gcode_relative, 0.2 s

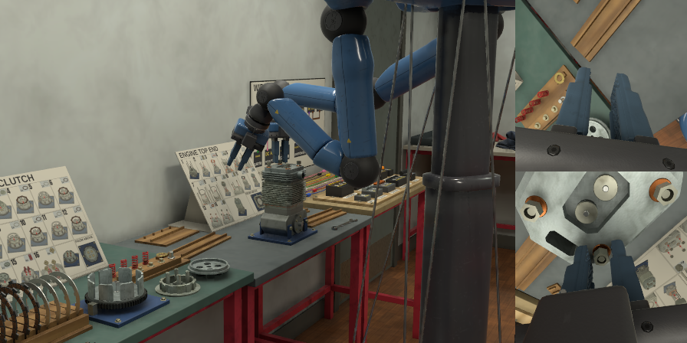R 601 138 1030, 0 0 -100, 9 100 0, 21. L 364 390 1066, 44 27 -85, -28 -86 -42, 22. Base. Camera -1344 1064 1349, 90 -39 -17, -40 -92 0

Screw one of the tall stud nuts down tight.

T1 G91 G1 X-0.1 Y0.1 Z0.6 A-0.1 B0.1 C2.8 S0.3
